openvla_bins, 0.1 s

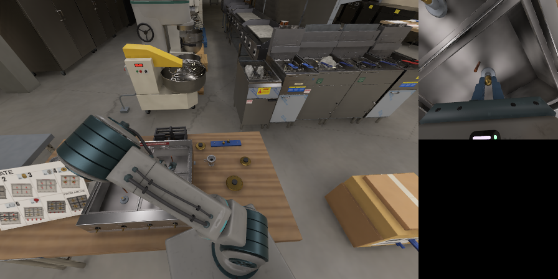R -211 270 777, 0 70 72, 90 32 -31, 15. Base. Head -21 46. Camera 855, 0 -69 -72

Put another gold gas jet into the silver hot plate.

128 128 128 128 158 158 0 128 128 128 128 128
